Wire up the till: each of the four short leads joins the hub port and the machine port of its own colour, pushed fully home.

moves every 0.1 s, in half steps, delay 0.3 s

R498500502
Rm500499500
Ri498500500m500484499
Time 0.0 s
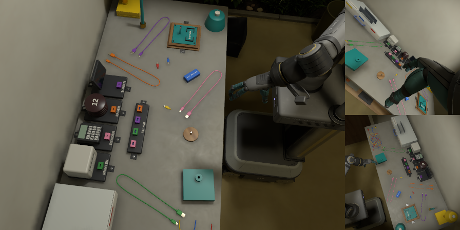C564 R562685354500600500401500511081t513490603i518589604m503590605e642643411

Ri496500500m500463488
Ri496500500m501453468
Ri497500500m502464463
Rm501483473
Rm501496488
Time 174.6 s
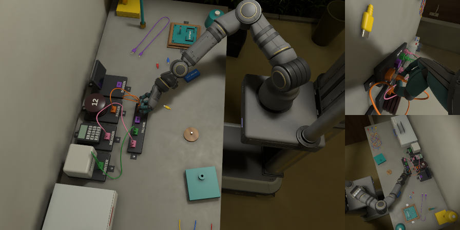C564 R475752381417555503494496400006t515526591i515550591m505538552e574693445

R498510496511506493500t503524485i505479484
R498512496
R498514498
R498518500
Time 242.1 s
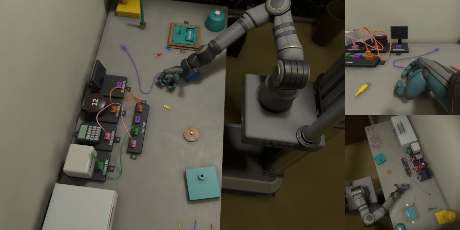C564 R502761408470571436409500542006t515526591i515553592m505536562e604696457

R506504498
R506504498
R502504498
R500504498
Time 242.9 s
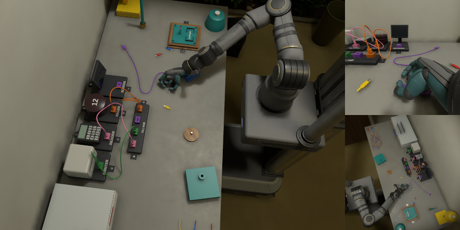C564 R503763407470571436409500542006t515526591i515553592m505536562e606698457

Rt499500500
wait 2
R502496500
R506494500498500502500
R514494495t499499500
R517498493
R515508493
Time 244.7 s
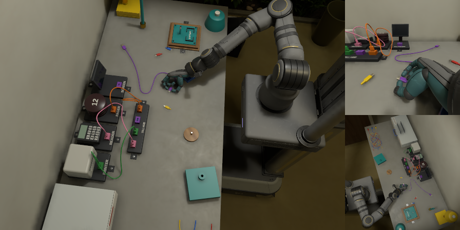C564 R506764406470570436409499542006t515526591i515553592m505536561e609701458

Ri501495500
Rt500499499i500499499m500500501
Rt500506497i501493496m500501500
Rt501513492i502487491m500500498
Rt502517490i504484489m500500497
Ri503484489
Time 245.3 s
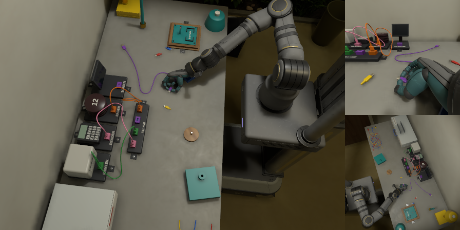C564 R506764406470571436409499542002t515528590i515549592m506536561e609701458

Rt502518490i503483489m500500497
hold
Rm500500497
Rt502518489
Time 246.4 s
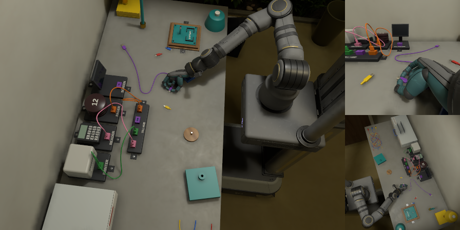C564 R506765406469570436409499542001t516529590i515548591m506537554e609701458

R488396499513478493500t500510494i502491494
R480394496519470492500t500508496i502492496
R474394496525462492500
R469394494530458494500
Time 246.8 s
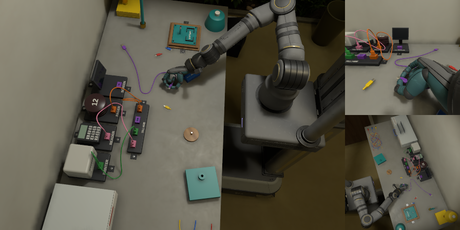C564 R506758407471572436409500541001t516529590i515548592m506538553e608691456

R461390495534450493500
R457390495538444493500
R452396496542440495500
R450408496544438496500
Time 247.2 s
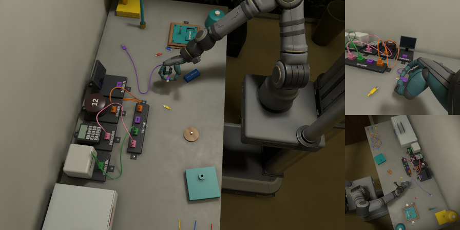C564 R503743406486580442403500524002t515529590i517548592m506538552e597659434

R446422498546438498500
R442434499546438500500
R438446497545438504500t501509495i500491494m500500501
R436458497545438506500t502511494i501489493
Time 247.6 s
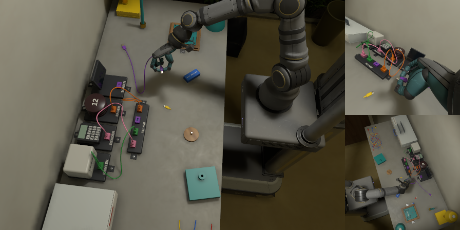C564 R496727406504591458400501493002t515529590i517548592m506538552e590651418

R436470497543438511500t502513493i502488492
R434480497543438513500t502515492i503486491
R434490497541438515500t502516490i504485489
R434500497542438519500t502518489i504483488
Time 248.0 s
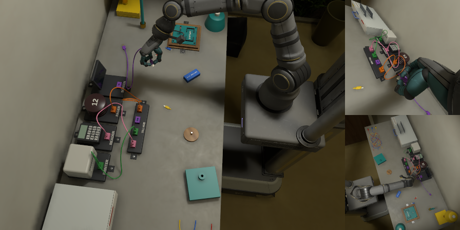C564 R488718406512598483408505461002t515529590i515548592m506538553e581655417

R436512497540438521500
R436522497538438525500
R438534497536438527500
R440544499535438531500
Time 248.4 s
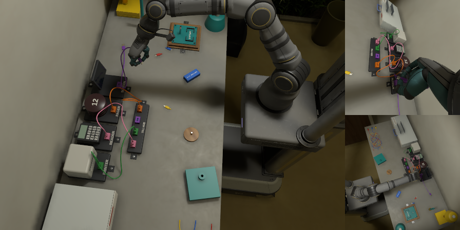C564 R477716406507599509425511434002t515529590i515548592m506538553e570662416

R444556501531438534500
R446566502529440538500
R450578502525440540500
R454588504522440542500
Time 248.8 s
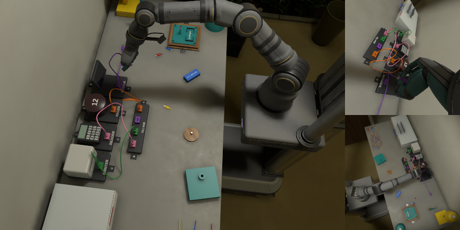C564 R467720407487595528449518416002t515529590i515548592m506538553e562670415

R462596505518442543500t502516490i504485489
R468598507513448541500t502518489i504483488
R476592504508462529500
R482578503t502516491i504485490
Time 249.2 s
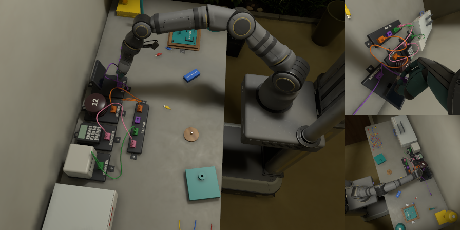C564 R458731407458585532474523406002t515529590i515548592m506538553e559676418

R488552501t502514492i503486491
Rt501510495i502490494m500500499
Rt500509496i502491495
hold
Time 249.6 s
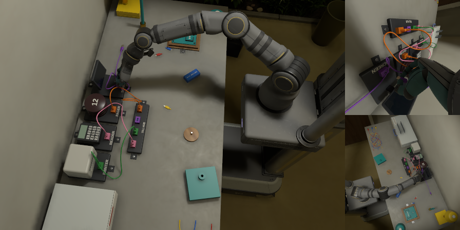C564 R453745407438574525492525404002t515529590i515548592m506538553e558684424

hold
hold
hold
hold
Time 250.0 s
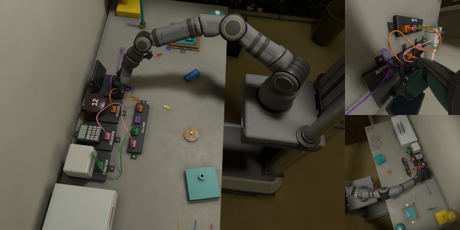C564 R452749407437574524493525404002t515529590i516548592m506538552e557687424

hold
hold
hold
R500510502492500499500
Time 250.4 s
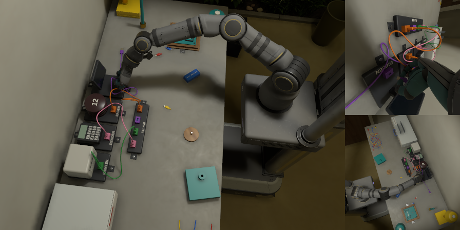C564 R452749407437574524493525404002t514529590i516548592m506538552e557687424

R500518502486502497500
R500526504479504494500
R500528504477506494500
R500522502484504495500
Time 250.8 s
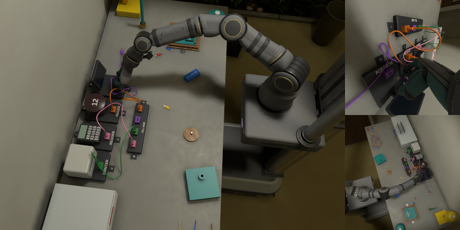C564 R452749407437574524493525403002t514529590i516548592m506538552e557687424

hold
hold
R500500502498500500500
hold
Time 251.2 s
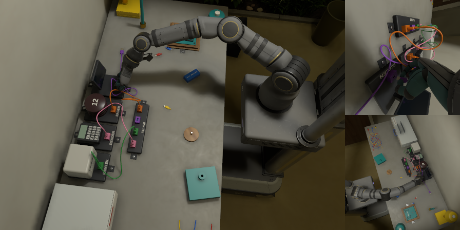C564 R452753408440578517491515401002t514529590i516548592m506538552e556692426

hold
hold
hold
hold
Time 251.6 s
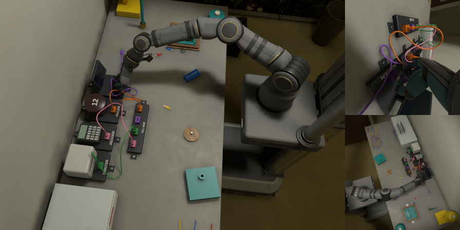C564 R452754408440578516491513401002t514529590i516548592m506538552e556693426

R500502500500500498500
R500506498500500496500
hold
R500506498
R498504500
hold
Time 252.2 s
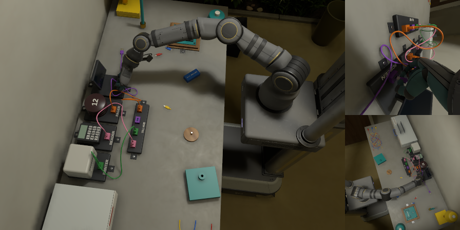C564 R452754408441579515491513401002t514529590i516548592m506538552e556694426

R498502500500498504500
R498502500501498508500
R500502500501498516500
R502502498502496524500
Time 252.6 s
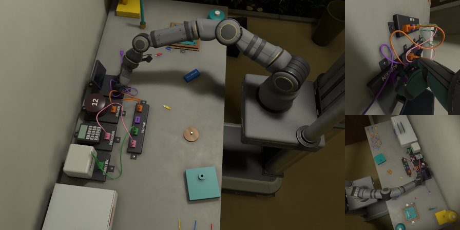C564 R452755407441579515491513401002t514529590i516548592m506538552e555694425

R504500498502496526500t502510495i501490494m500500501
R504502498498498522500t503512494i502488493
R504502498484500521500t503514493i502486492
R504502502468500521500t503516491i503485490
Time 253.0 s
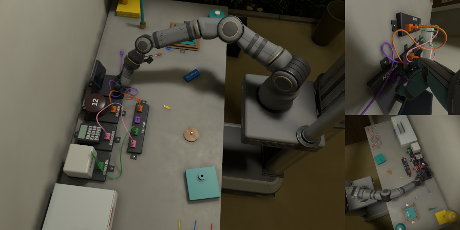C564 R451755407434574515492513401002t514529590i516548592m506538552e557694428

R506504503456500524500t504518490i504484489
R505504508452500526500t504519489i504482487
R504502506462500521500
hold
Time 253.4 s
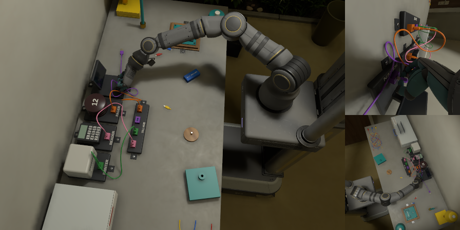C564 R452755407426567509491503400001t513529590i516547592m506538553e561697434

hold
hold
hold
Rt505516492i503486491m500500499
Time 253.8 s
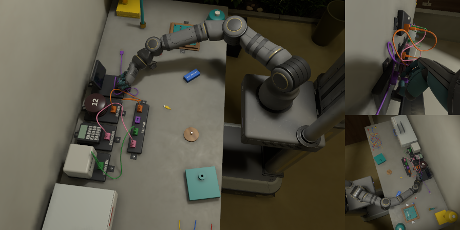C564 R452755408420559497492484402000t511529590i516546592m506538553e565708440

Rt505511495i502490494
Rt505510496i502491495
Rt504511495
Rt504513494i501489493
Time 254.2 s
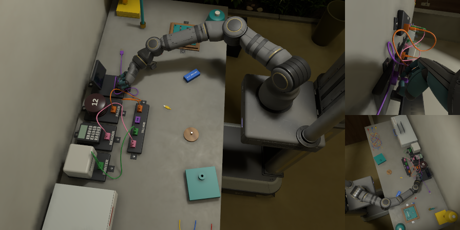C564 R452755408419559496492482402000t511529590i516547592m506538552e566709441

Rt504514493i500487492m500500501
Rt505516491i501485490
Rt505518490i503484489
Rt505519488i503483487
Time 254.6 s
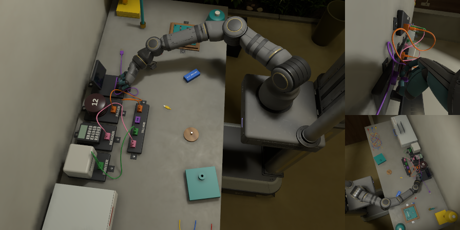C564 R452755408419559496492482402000t512529590i517547592m506538552e566709441

hold
hold
R500496500
R500490500
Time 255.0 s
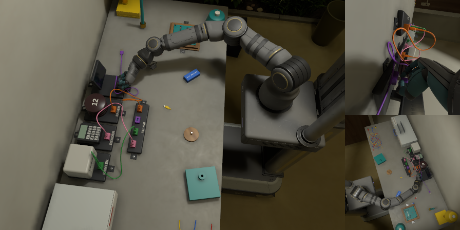C564 R452755408419559496492482402000t512530590i516547592m506538553e566709441

R500488500505500492500i503483488
R498490500514500481500t505515492i503487491m500500499
R496494498522500472500t504510495i501490495
R496496496527502468500i502491495
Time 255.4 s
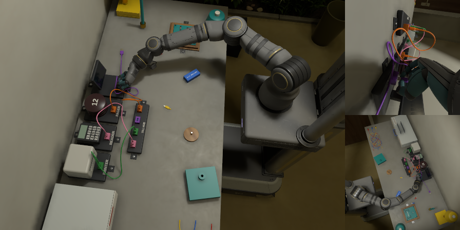C564 R452755408419559496492482402000t512530590i516547592m506538553e566709441

R496498498529502463500
R496498498529502463500
R496496498529502463500t503509496i495493496
R496496498529502463500
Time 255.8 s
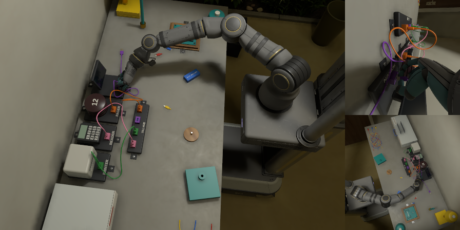C564 R452754408427568502491492401000t513530590i521546592m506538552e562701437

R496496498524502470500
Ri499490494m500500501
hold
hold
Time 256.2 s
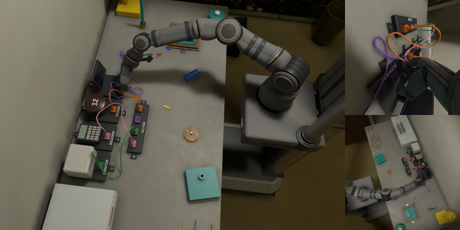C564 R452755408443581515490512401000t512530590i518547593m506538552e555695426

R500498500502500500500
hold
hold
hold
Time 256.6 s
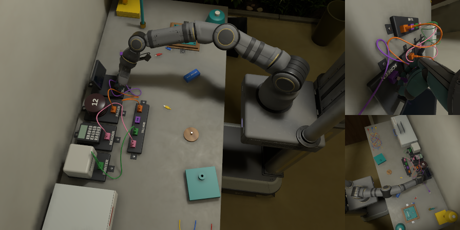C564 R452755408448584519490517402001t513529591i516547593m506538553e553695421

hold
R502502502497502516500
R504504502494504531500
R504504502494504531500
R504502500496504520500
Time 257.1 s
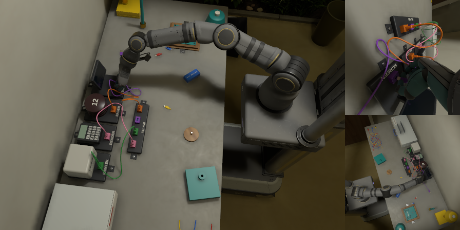C564 R452755407448583520490517402001t513529591i515547592m506538553e553695421

hold
R498502500
R498502500500500504500
R498502500501498508500
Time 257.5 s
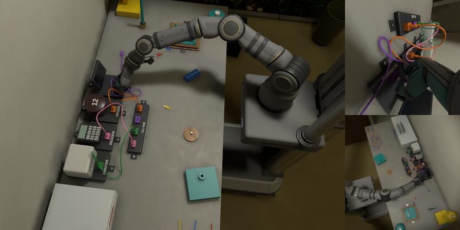C564 R452755408438576519486513402001t513529591i515547592m506538553e557692427

R500502500501498518500
R504502498502496524500
R504502498500496526500t503512494
R504502498498498522500t503514493i503488492
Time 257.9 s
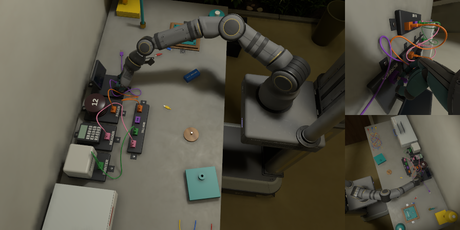C564 R451755407435574519486513402001t513529591i515547592m506538553e558692428

R504502500484498519500t503515492i503486491
R504504502468500521500t504517490i504485489
R504504504456500524500t505519489i504483488
R504504506450500526500t505520488i504482487
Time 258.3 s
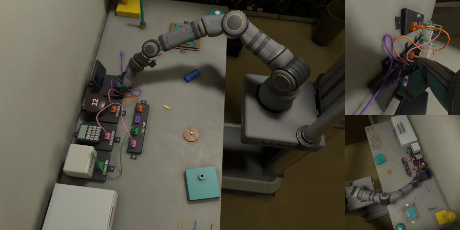C564 R452755407426565518486511402001t513529591i515547592m506538553e561693433

R502502506462500521500
R502502504
hold
hold
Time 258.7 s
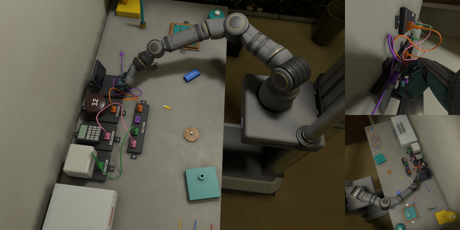C564 R452755407419558505486488402000t511529590i516546592m506538553e566705441

hold
hold
hold
R500494502
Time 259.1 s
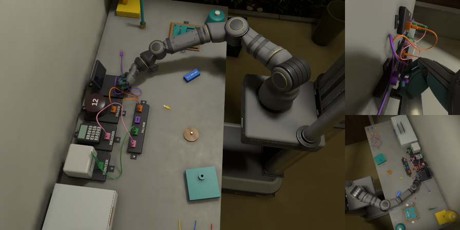C564 R452755408417555501486481403000t511530590i516546592m506538553e568712443

R500490502500500498500
R498488500505500490500t506518489i503484488
R498492498512500479500t505514492i502488492m500500499
R498494498518500470500t505510495i502491495
R498498498521500466500
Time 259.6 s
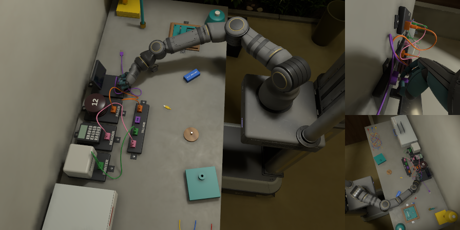C564 R452755408417555501486481403000t511529591i516546592m506538553e568712443

R498496498521500464500
R498496500523500464500
R496496500523500464500
R496496500523500464500
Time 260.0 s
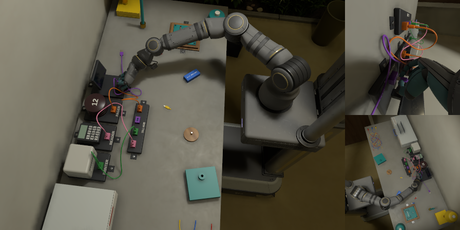C564 R452754408424565505485490402001t512529591i519546592m506538552e565703439

R496498498521500464500m500500501
R496498498521500464500
R496498498521500464500
R498498498521500466500
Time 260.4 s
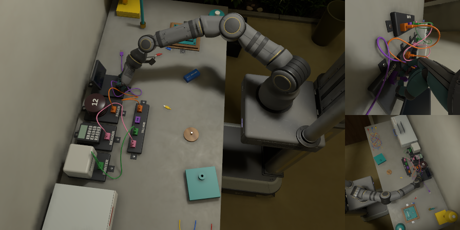C564 R452755408438577513485504401000t513529591i519546592m506538552e558694430

R500498498516500475500
hold
hold
hold
